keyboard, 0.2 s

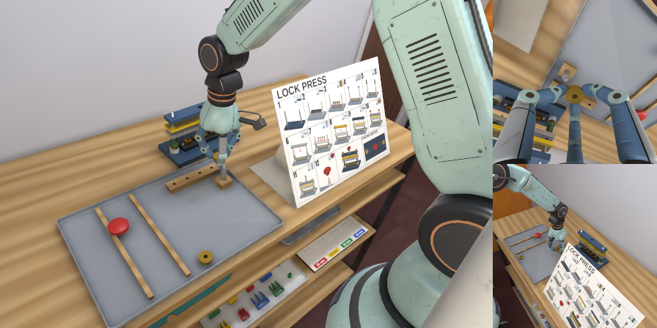R -22 499 625, 0 100 0, -75 0 -66, 25, tips 0 -21 146, 18 11 147, -17 10 146. Base. Camera 612, 6 64 77, 100 -9 0

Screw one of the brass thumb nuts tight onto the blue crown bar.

> a29 r20 w27 q13 x15
